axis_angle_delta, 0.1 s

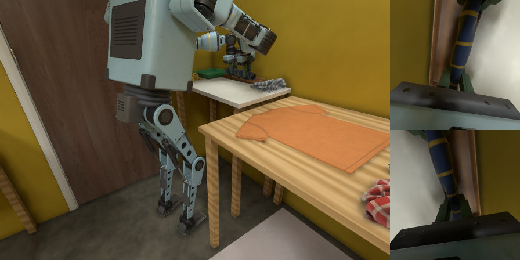R 571 -126 851, 16 -3 -99, 96 -24 17, 22. L 600 -5 851, 16 -4 -99, -96 24 -17, 19. Base. Camera -597 -796 1127, 63 63 -44, 69 -73 -6

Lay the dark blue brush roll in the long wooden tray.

right position: 0.7 -0.2 -0.5; rotation: 0.02 -1.00 0.09 0.1; gripper: 2.1
left position: 0.8 -0.2 -0.5; rotation: 0.23 -0.30 -0.93 0.2; gripper: 1.8
base: 0.0 0.0 0.0
